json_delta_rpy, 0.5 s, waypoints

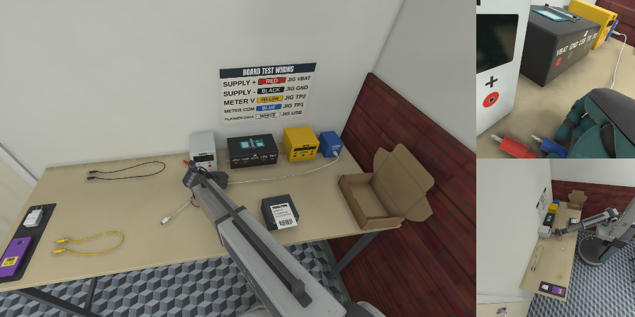R 695 270 -4, 32 12 -94, 37 -93 1, 4, tips 18 31 104, 18 63 104, 6 37 86, -8 31 78, -19 32 70. Base. Head 0 46. Camera 34 172 849, 69 0 -72, 0 -100 0

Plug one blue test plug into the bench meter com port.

{"arm": {"position": {"x": -0.7, "y": 0.2, "z": -3.5}, "rotation": {"roll": 0.0, "pitch": 0.1, "yaw": 0.0}, "grip": 0.00, "thumb": {"thumb_x": -0.6, "thumb_y": 5.2, "thumb_z": 1.0}, "index": {"index_x": 0.1, "index_y": -5.4, "index_z": -1.3}, "middle": {"middle_x": 0.0, "middle_y": 0.3, "middle_z": 0.4}, "ring": {"ring_x": 0.0, "ring_y": -0.6, "ring_z": -0.4}, "little": {"little_x": 0.2, "little_y": 0.2, "little_z": 0.6}}, "base": {"forward": 0.1, "left": -0.6, "turn_left": 0.0}, "head": {"pan": -0.1, "tilt": 0.0}}
